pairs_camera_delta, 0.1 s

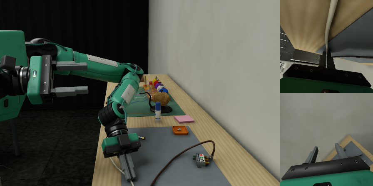R -140 -37 616, 98 -5 18, 13 86 -50, 60. L -29 242 738, 31 81 -49, 91 -10 40, 4. Camera 441, 0 -97 -26

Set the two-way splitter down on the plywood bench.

R: position x=+0 y=+0 z=+0 | L: position x=+0 y=+1 z=+0 rotation rx=+0.0 ry=+0.0 rz=+0.1 grip=+20
